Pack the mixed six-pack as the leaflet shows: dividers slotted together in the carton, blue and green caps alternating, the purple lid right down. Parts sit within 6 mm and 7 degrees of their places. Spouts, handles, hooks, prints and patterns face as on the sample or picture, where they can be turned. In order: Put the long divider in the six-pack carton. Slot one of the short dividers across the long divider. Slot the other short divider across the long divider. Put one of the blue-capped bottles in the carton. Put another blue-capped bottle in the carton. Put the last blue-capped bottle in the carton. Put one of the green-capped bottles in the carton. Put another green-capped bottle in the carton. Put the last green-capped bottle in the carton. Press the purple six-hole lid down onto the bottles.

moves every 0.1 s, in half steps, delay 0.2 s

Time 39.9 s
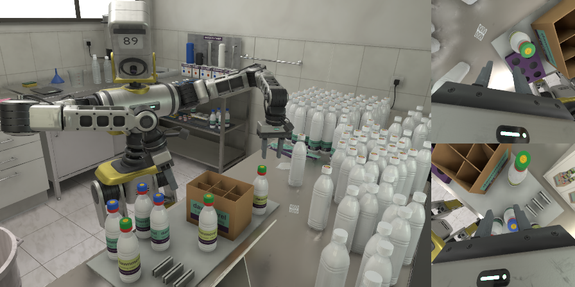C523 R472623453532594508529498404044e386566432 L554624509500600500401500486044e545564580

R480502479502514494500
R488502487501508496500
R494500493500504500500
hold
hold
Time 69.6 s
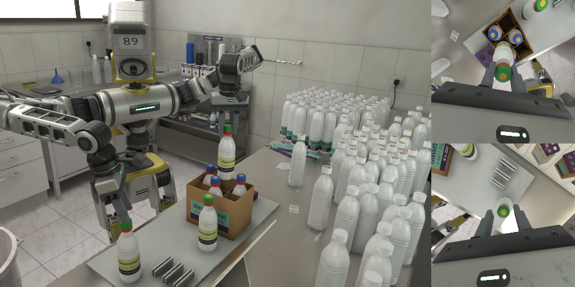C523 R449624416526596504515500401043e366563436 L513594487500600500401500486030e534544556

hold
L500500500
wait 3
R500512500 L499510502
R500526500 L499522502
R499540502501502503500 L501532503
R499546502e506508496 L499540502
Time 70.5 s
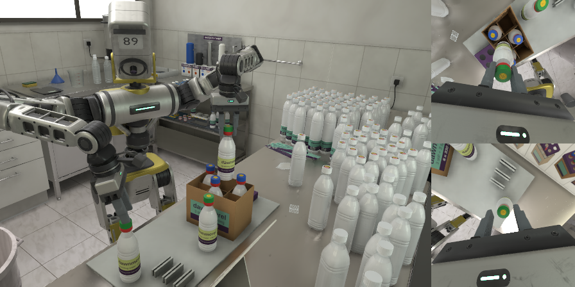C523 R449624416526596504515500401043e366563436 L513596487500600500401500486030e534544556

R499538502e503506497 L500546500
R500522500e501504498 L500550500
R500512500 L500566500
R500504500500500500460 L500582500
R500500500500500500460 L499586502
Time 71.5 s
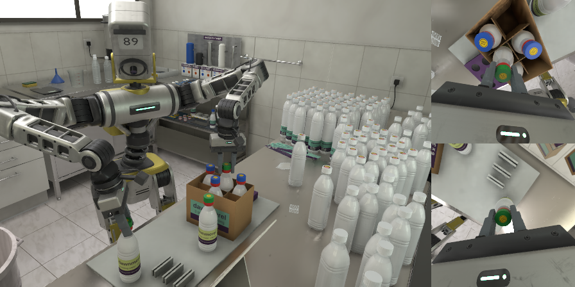C523 R449635416525597504514500401030e368566434 L513630487500600500401500486030e540556552

L500508500
hold
R500498500
hold
hold
hold
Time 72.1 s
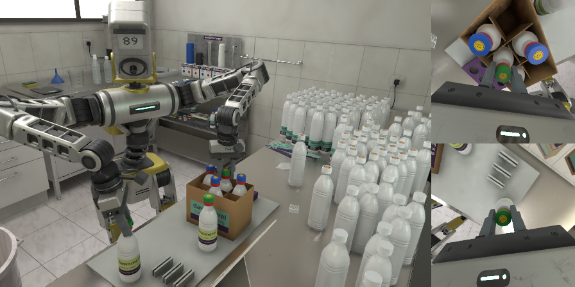C523 R449635416525597504514500401030e368566434 L513634487500600500401500486030e540558551

hold
R500496500
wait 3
L500498500
hold
R500498500
hold
L500500500500500500514
hold
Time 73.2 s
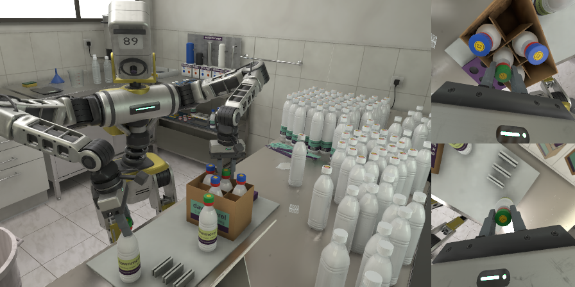C523 R449635416525597504514500401030e368566434 L513634487500600500401500486030e540558551

hold
hold
R500494500 L499496502
R500480500 L499486502
R500460500 L501468503500502500500
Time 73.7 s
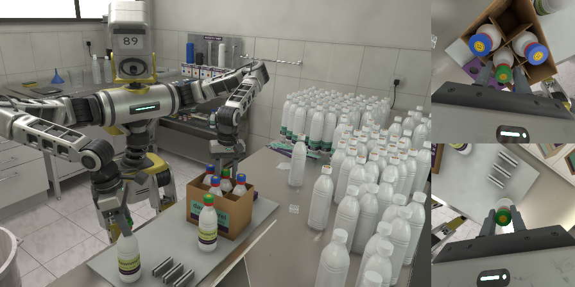C523 R449635416525597504514500401030e368566434 L513634487500600500401500486044e540558551

R500432500 L505442504500506500500
R501408503 L509434510497514501500
R505396504 L517456517497524503500
R512396509e510460513 L525482525496532505500
R525400518e523454513 L526498525496536505500
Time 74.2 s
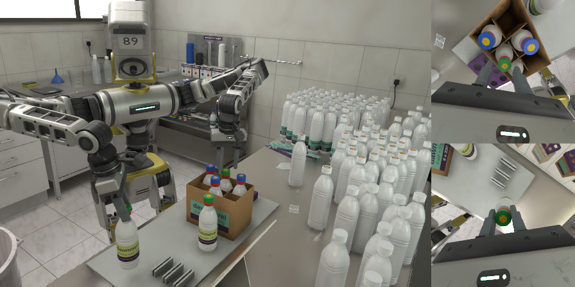C523 R449621416525597504514501401030e367562436 L514623488500600499400500491044e540554555

R540408529e536456512 L526502527494538504500
R556420539e549458513 L526504527494538504500
R567436548e559460513 L526502525494536504500
R578454554e566464513 L526502525494536504500
R582468558e571468515 L526502527496536505500
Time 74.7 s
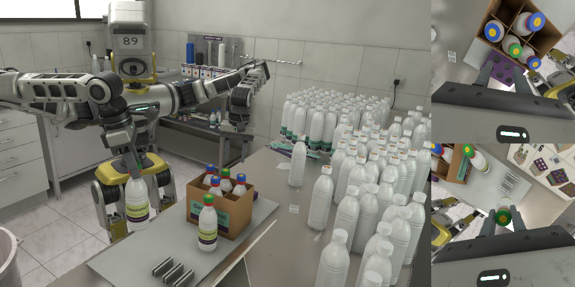C523 R458595422525597504514501401030e375550439 L521621495495600495403496525044e544559567

R585476562e574474519 L524504527497536503500
R585482562e577478522 L524504527495536502500
R585482562e580482527 L526502527494536504500
R583482561e581486530 L526502527494538504500
R585482562e582490537 L526502527496538505500
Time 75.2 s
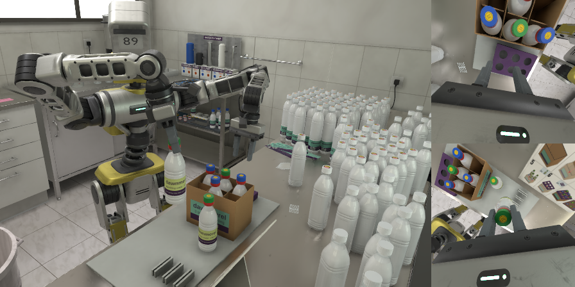C523 R481586439525597504514501401030e396542444 L528622502489599493418495557044e546565578

R586482560e584492544 L526502527496536505500
R585484562 L524502527494536504500
R582492560 L524502527494536504500
R577510556 L526502527494536504500
R564530545 L526502527495536502500
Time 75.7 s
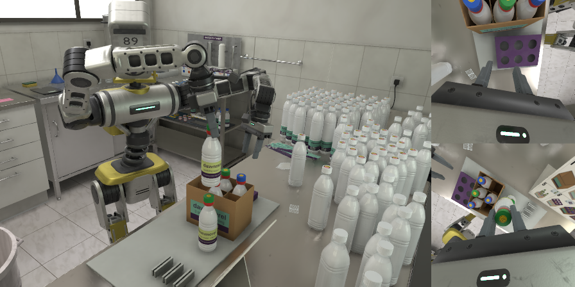C523 R505582456525597504514501401030e420540455 L535622510482598493443496582044e546570586

R538548528 L524502527495536502500
R515550510 L523502524497534503500
R502538501 L518500520497528503500
R498520499 L513500516497522503500
R498508499 L510502513499514502500
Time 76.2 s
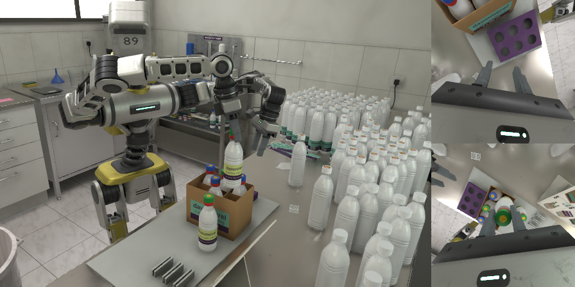C523 R519591466525597504514500401030e433545462 L542623517476597495474499597044e545574592

R500500500 L506500507500508500500
hold
L500500500
hold
hold
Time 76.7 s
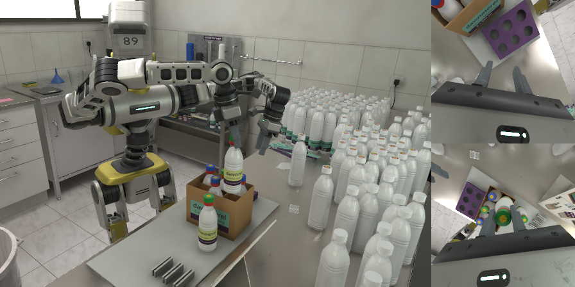C523 R519594466525597504514500401030e433546461 L545623520475597497486500599044e545575593

R498508499
R497522497
R499534497
R500540500
R499546502e500508494
R498550499
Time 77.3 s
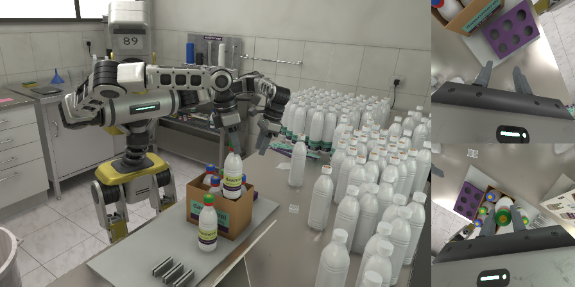C523 R519600466525597504514500401030e433547459 L545623520475597497486500599044e545575593

R498566499
R498582499
R500586500
R500580500
R499562502
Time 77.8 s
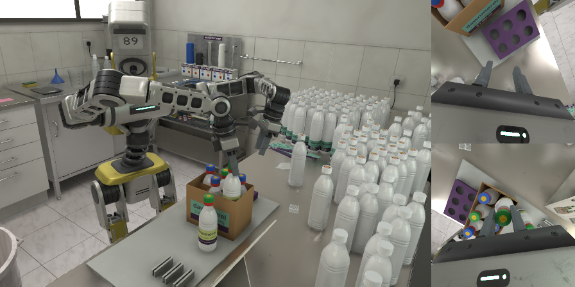C523 R519619465525597504514500401030e434553456 L545623520475597497486500599044e545575593

R499544502
R498528499
R497518501
R500506500
R500500500
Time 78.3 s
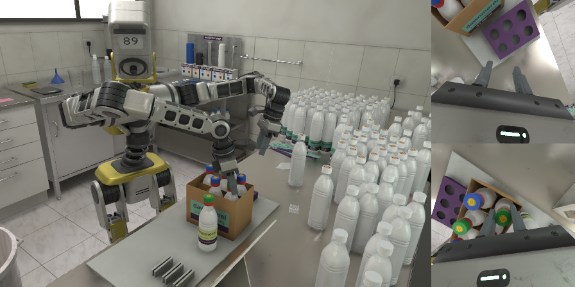C523 R519633466525597504514500401030e436560454 L545623520475597497486500599044e545575593

hold
hold
R500502500500500500513
hold
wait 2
R500496500
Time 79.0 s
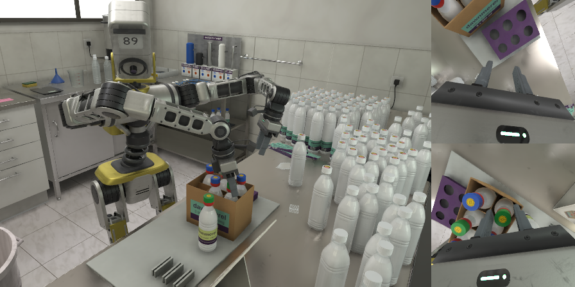C523 R519634466525597504514500401043e436560454 L545623520475597497486500599044e545575593

R500486500
R500466500
R500444500
R486442486500500506500
R461460463499500514500e480476496
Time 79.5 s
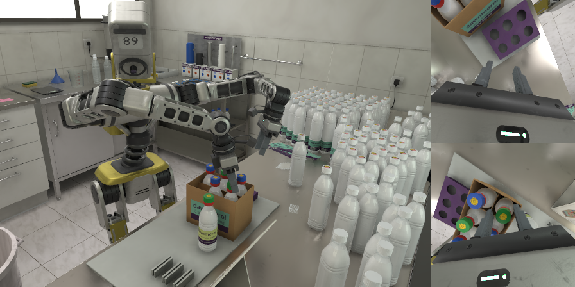C523 R519629466525597504514500401043e436559454 L545623520475597497486500599044e545575593

R444482446496498520500
R437500441497498525500
R443510448498500523500
R455512456497500518500
R468508468497500514500
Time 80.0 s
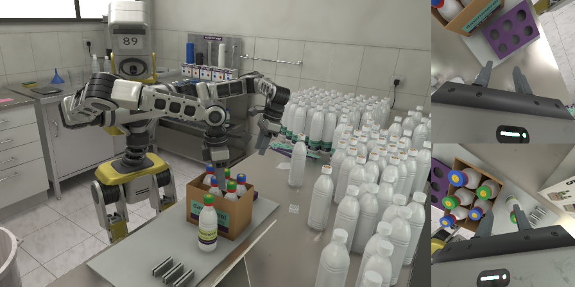C523 R506622454509600502514500401043e431554452 L544623520475597497486500599044e545575593

R478504479499500508500
R487502489499500504500
hold
hold
hold
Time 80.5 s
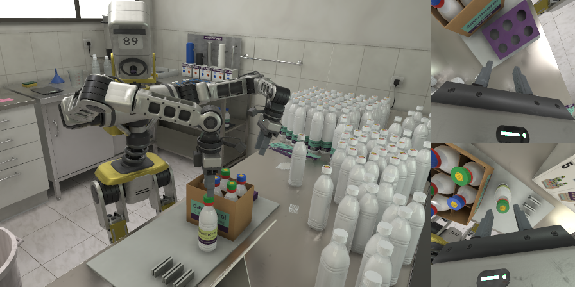C523 R499624447501600500514500401043e428555450 L545623520475597497486500599044e545575593

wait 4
R501514503
R501528503
R500540500
R500546500
R500540500
